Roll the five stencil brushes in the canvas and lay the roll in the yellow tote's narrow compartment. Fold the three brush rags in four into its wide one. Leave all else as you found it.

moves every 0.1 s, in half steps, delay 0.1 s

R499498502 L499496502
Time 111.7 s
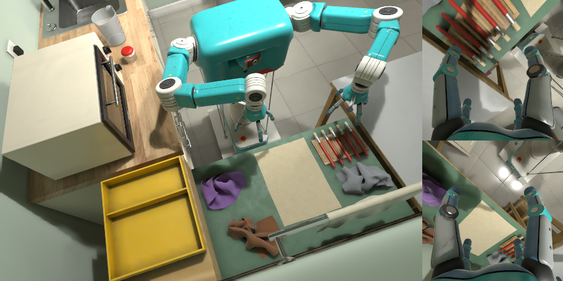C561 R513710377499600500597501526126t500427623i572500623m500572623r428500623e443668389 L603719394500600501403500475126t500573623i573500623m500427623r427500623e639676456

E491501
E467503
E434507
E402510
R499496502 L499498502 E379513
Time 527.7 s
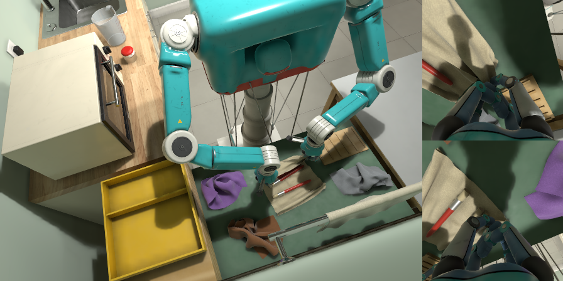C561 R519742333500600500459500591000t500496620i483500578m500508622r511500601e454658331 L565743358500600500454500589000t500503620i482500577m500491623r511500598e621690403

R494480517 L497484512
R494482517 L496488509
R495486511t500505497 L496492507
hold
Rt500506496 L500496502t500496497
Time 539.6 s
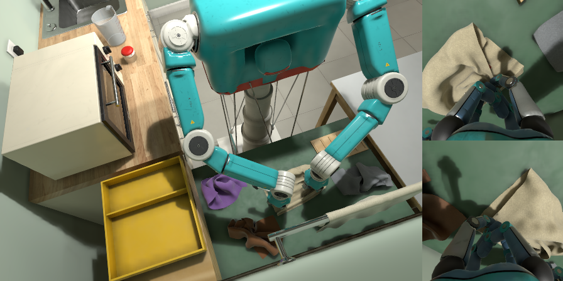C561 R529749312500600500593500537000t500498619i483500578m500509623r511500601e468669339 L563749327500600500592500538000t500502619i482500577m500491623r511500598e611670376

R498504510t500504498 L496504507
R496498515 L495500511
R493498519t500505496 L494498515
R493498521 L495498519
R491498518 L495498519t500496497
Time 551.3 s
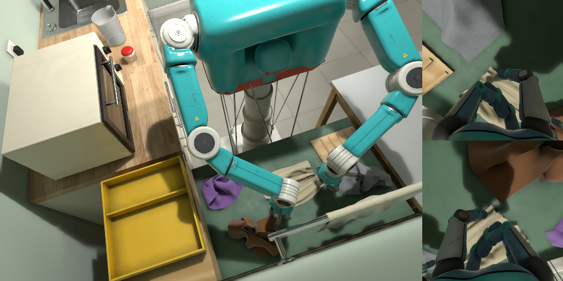C561 R530744304500600500455500589026t500479622i483500578m500518622r511500601e472660334 L575743329500600500546500411031t500521621i482500577m500477623r511500598e623658373

Lt500499499
hold
hold
R502506499498502500500t500499500 L502506499500496500500
R505514495498506500500t500498501 L505514497500492500500
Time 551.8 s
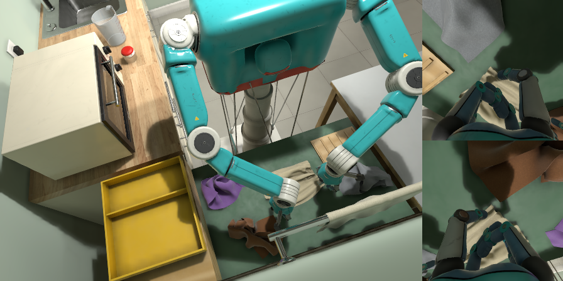C561 R531744304500600500455500589031t500479622i483500578m500523623r511500601e472660334 L575744328500600500547500412030t500520620i482500577m500477623r511500598e622658373

R507518496500506500500 L505518497500488500500
R505518497500506500500 L505518497500488500500
R502518499 L502518500
R500514500500502500500 L500514502
R500510502 L500510502
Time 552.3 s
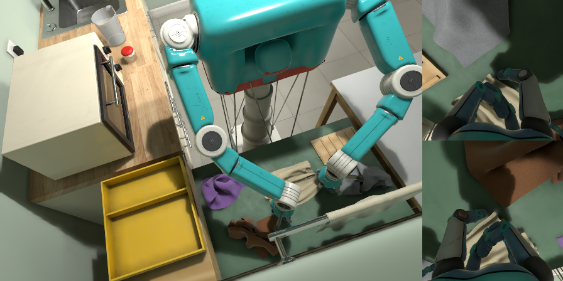C561 R532750303500600500459500591033t500477623i483500578m500523623r511500601e477663337 L576749328500600501553501415030t500520620i482500577m500477623r511500598e620662374

R500506502 L500508502
R500502502
hold
hold
Lt500495501m500504500
Lt500497503
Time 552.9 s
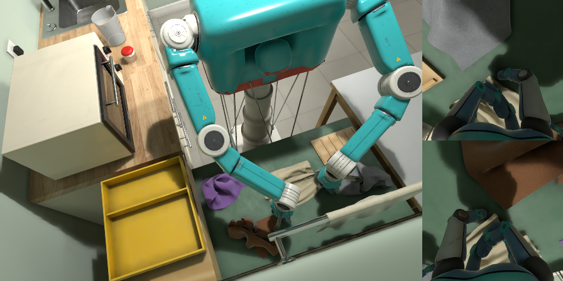C561 R532751303500600500459500591033t500477623i483500578m500523623r511500601e478664338 L576751328500600501553501415029t500520620i482500577m500477623r511500598e619662374

Lt500497503
Lt500495502m500504501
Lt500493499m500504500
Lt500491498
Lt500491497m500504500
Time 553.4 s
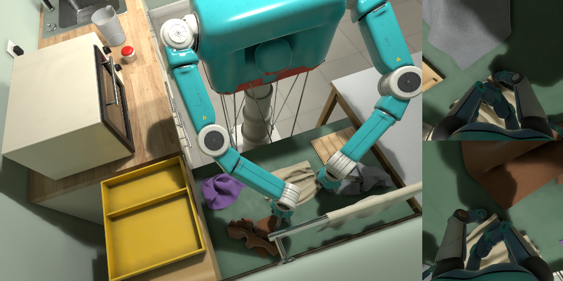C561 R532751303500600500459500591033t500477623i483500578m500523623r511500601e478664338 L576751328500600501553501415015t500511622i482500577m500483623r511500598e619662374

Lt500491497m500504500
Lt500490496m500504500
Lt500493496m500505499
Lm500506498
Lt500499499m500506498
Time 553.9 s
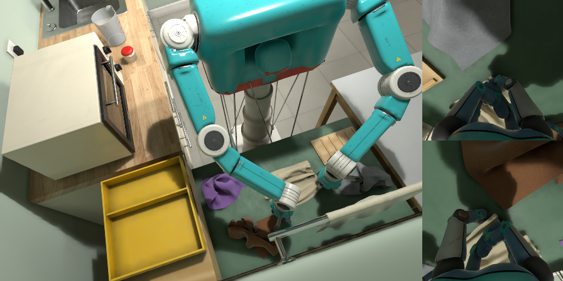C561 R532751303500600500459500591033t500477623i483500578m500523623r511500601e478664338 L576751328500600501553501415000t500499617i482500577m500488623r511500598e619662374

Lt500499499m500506498
Rt500508500m500494500 Lm500506498
Rt500509501m500494501 Lm500506497
Rt500510501m500494501 Lm500507497
Rt500512498m500492499
Rt500514496m500491498 Lt500498498
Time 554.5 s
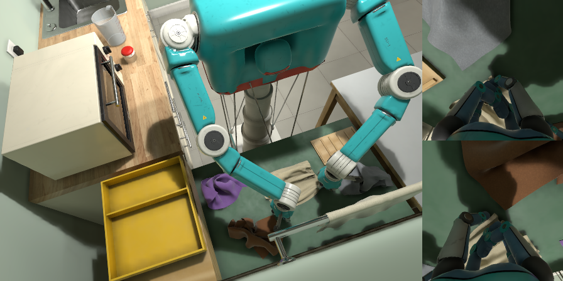C561 R532751303500600500459500591018t500486624i483500578m500518624r511500601e478664338 L576751328500600501553501415000t500500617i482500577m500491623r511500598e619662374

R500498500m500490497
Rm500490496 Lm500507496
Rt500505496m500490496 Lt500497498
Rt500503497
Rm500491496 Lt500497497
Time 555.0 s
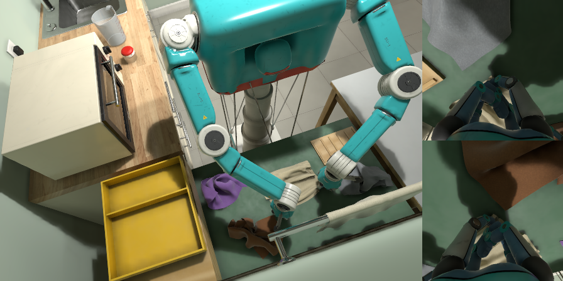C561 R532751303500600500459500591000t500497621i483500578m500510622r511500601e478664338 L576751328500600501553501415000t500500617i482500577m500492622r511500598e619662374

Rt500504497
Rt500505496 Lt500497497
hold
R500496502 Lt500497498
R500492502t500506496 L500492502t500497499
R497488503 L500488502
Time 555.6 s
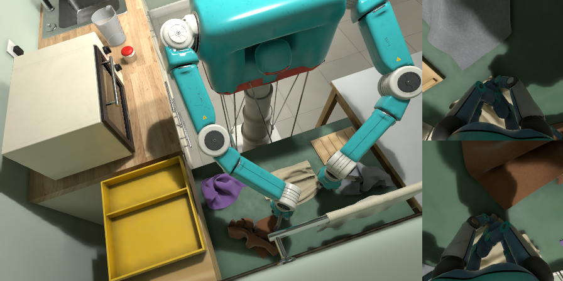C561 R532751303500600500459500591000t500495620i483500578m500508622r511500601e478664338 L576750328500600501553501415000t500500616i482500577m500492622r511500598e620662374

R497482505 L501486502t500496497
R497478505e483482487 L499484504t500497498
R496474507 L499480506t500498498
R493472513 L498476508m500507497
R490472516t500507495 L495476511t500497498
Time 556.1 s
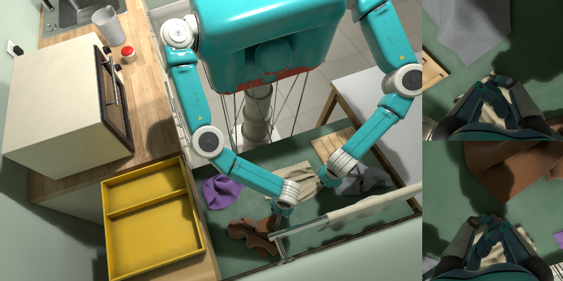C561 R531745305500600500459500591000t500496620i483500578m500508622r511500601e473660334 L576746329500600501553501415000t500500616i482500577m500492622r511500598e622660374

R487472517 L495478513
R489474518 L495482513m500507496
R492478516 L495484511
R495486511t500506496 L496488507
hold
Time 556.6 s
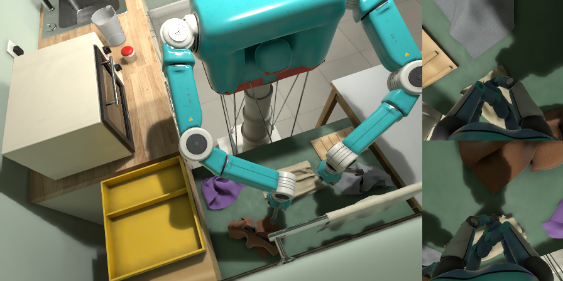C561 R528740308500600500459500591000t500496620i483500578m500509622r511500601e466657332 L574742331500600501553501415000t500500617i482500577m500492622r511500598e625658374

R500496502t500506497
hold
Rt500507495 Lt500506502m500496500
Rt500506496
Rt500505496
Rt500506496 Lt500506501m500496500
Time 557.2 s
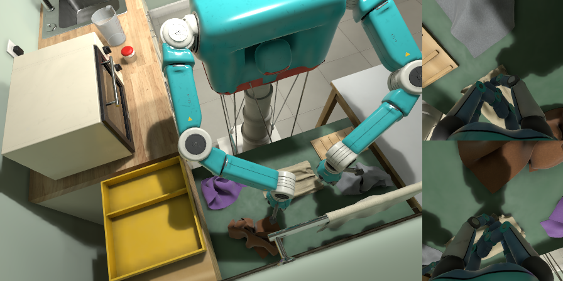C561 R528740308500600500459500591000t500496621i483500578m500508622r511500601e466657332 L574742331500600501553501415003t500505618i482500577m500489622r511500598e624658374

Lt500506501m500496500
Lt500506501
Lt500506501m500496500
Lt500506501m500496500
Lt500506500m500496500
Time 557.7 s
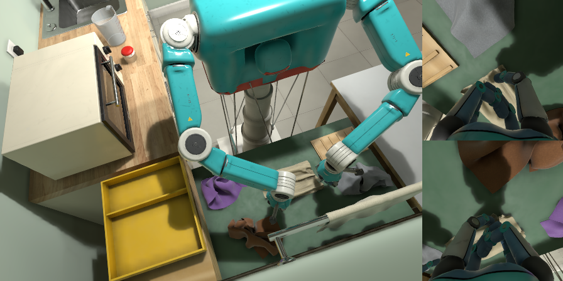C561 R528740308500600500459500591000t500496621i483500578m500508622r511500601e466657332 L574742331500600501553501415016t500514620i482500577m500484622r511500598e624658374

Lt500506500m500495500
Lt500506500m500495501
Lt500507500m500494501
Lt500507501m500495501
Lt500496502
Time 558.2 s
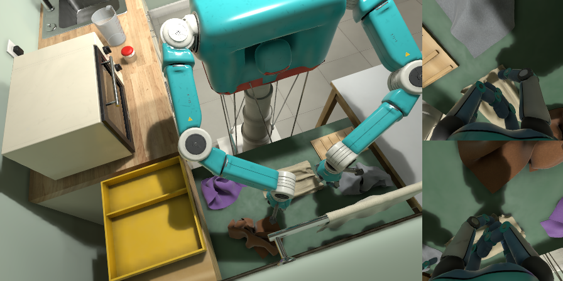C561 R528740308500600500459500591000t500496621i483500578m500509622r511500601e466657332 L574742331500600501553501415033t500523620i482500577m500477623r511500598e624658374

Rt500507495 Lt500497503
Lt500497503
Rt500506496 Lt500494500
Lt500492499
Lt500490497
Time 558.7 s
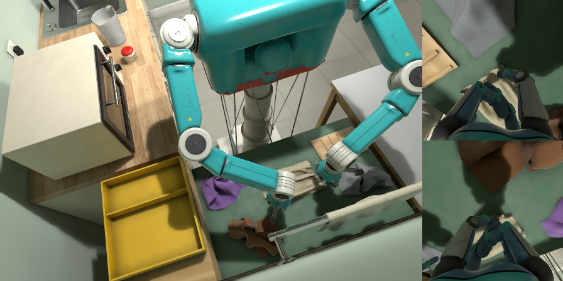C561 R528740308500600500459500591000t500496620i483500578m500509622r511500601e466657332 L574742331500600501553501415027t500516622i482500577m500476623r511500598e624658374

Lt500493497
hold
Lt500498498
hold
Lt500499499
Lt500499499
Lt500499499
L500498500
L502504492504504501500t500499499
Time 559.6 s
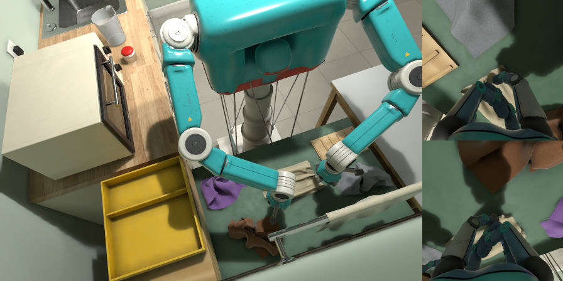C561 R528740308500600500459500591000t500496620i483500578m500508622r511500601e466657332 L574742331500600501553501415019t500508618i482500577m500476623r511500598e624658374

L502510484508510502500t500499499
L501516480511514505500t500499499
L501518480511514505500t500499499
L502518484508510502500
L501518488504506501500
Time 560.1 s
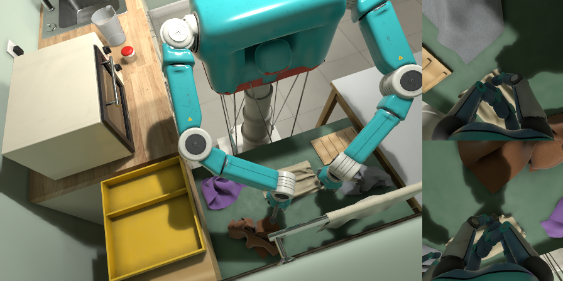C561 R528740308500600500459500591000t500496620i483500578m500509622r511500601e466657332 L575746326497600509544510411018t500507616i482500577m500476623r511500598e616661372

L500518494
L500514500t500501501
L500510502
L500506500t500500499
L500502500t500500499
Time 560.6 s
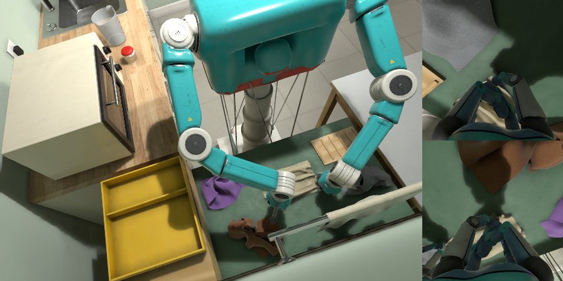C561 R528740308500600500459500591000t500496620i483500578m500509622r511500601e466657332 L575751325497599511542511410018t500507617i482500577m500476623r511500598e613663372

Rt500505497
Lt500500499
Rt500506495
Rt500506496
Lt500504501
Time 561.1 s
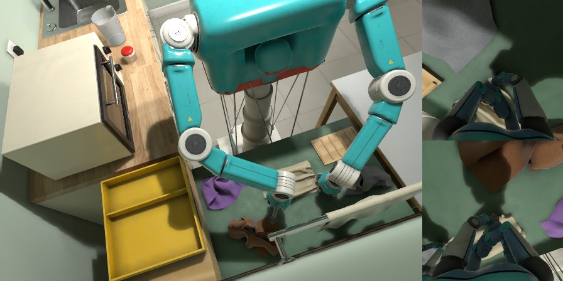C561 R528740308500600500459500591000t500496620i483500578m500508622r511500601e466657332 L575751325497599510542511410018t500507615i482500577m500476623r511500598e612663372

Rt500506496 Lt500505501
Lt500505501
Lt500505501
Lt500505501
Lt500505500
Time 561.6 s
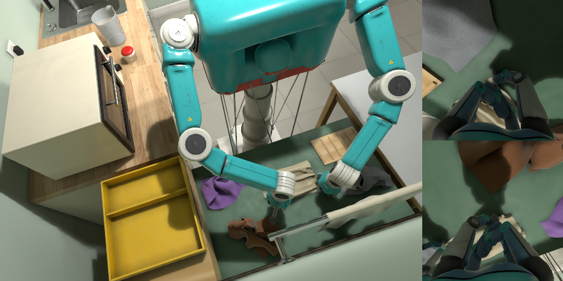C561 R528740308500600500459500591000t500496620i483500578m500508622r511500601e466657332 L575751325497599510543511410025t500514617i482500577m500476623r511500598e612663372

hold
hold
Rt500507495 Lt500500499
Lt500499499
Lt500498498
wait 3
Rt500506496
Lt500500501
